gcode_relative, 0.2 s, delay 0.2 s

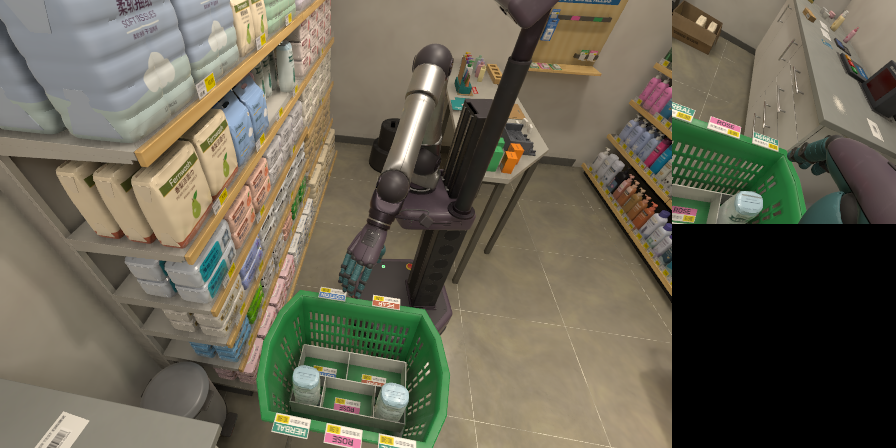R 287 475 1044, 2 4 -100, 51 86 5, 96, tips 15 -19 119, 21 112 122, 4 113 122, -13 113 118, -28 111 97. Base. Camera 381 964 1702, -1 -72 -69, -100 0 2

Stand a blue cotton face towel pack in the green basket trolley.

G91 G1 X27.6 Y-33.0 Z21.2 A0.8 B-0.5 C-1.9 S96.0
M100 (thumb) 0.0 -0.8 -1.0
M100 (index) -0.7 -2.8 1.0
M100 (ring) 0.0 1.3 -0.2
